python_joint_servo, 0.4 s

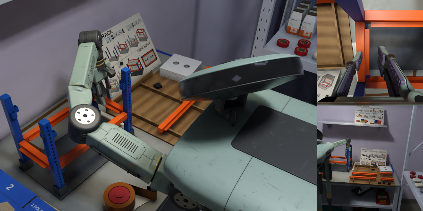R joints -16 106 81 71 68 109 123, 739 -212 190, -17 0 -98, 5 100 -1, 36. Torso joints 617. Base. Camera -40 584 1043, 43 -65 -63, -83 -56 2
arm.servo_j([-0.284, 1.852, 1.413, 1.239, 1.195, 1.898, 2.149])
arm.gripper.move(0.036)
torso.move(0.617)
base.move(0.000, 0.000, 0.000)

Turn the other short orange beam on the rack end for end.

arm.servo_j([-0.313, 1.907, 1.376, 1.165, 1.174, 1.979, 2.220])
